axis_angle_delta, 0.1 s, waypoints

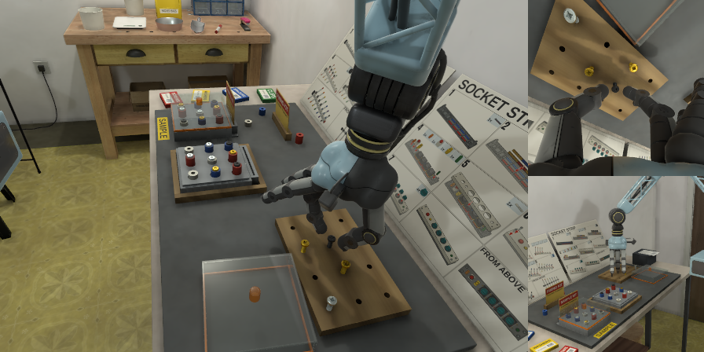R 651 120 71, -3 4 -100, -64 77 5, 24, tips 0 -25 176, 30 124 157, 0 22 178, -30 124 157. Camera 434 -233 483, 19 77 -61, 98 -18 7

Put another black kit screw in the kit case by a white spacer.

position: 0.0 0.0 -0.6; rotation: -0.40 -0.88 0.27 0.1; gripper: 1.4; thumb: 0.0 0.5 0.0; index: 0.0 0.0 0.0; middle: 0.0 -0.5 0.0; ring: 0.0 0.0 0.0
